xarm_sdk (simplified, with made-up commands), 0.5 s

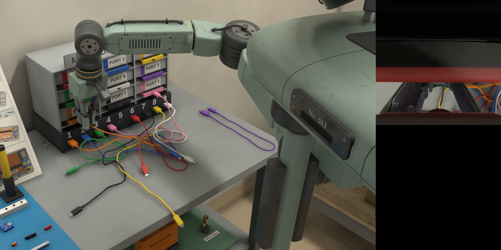R 702 376 99, 19 8 -98, 39 -92 0, 12. Base. Camera -392 491 737, 80 -29 -52, -33 -94 2
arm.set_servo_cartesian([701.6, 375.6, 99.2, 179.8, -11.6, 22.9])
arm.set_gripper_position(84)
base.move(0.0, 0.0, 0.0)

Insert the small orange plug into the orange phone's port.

arm.set_servo_cartesian([701.4, 375.5, 99.2, 180.1, -12.8, 22.9])
arm.set_gripper_position(190)
base.move(0.5, 0.3, 0.0)
